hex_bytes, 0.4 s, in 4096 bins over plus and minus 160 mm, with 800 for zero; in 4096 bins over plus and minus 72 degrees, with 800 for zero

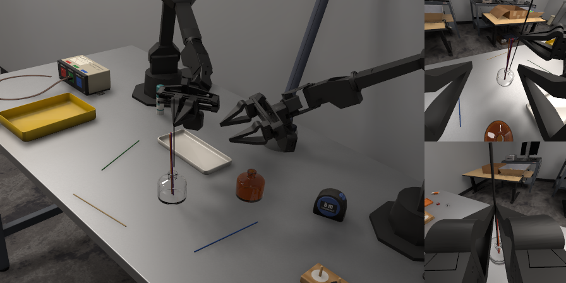R -52 534 1020, -26 23 -94, -96 1 27, 2. L 70 530 985, -89 37 -25, -28 -3 96, 66. Camera 729, 3 49 87, 100 -6 0

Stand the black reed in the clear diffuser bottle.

77F8028587FC807812FFF80080080080080080001B
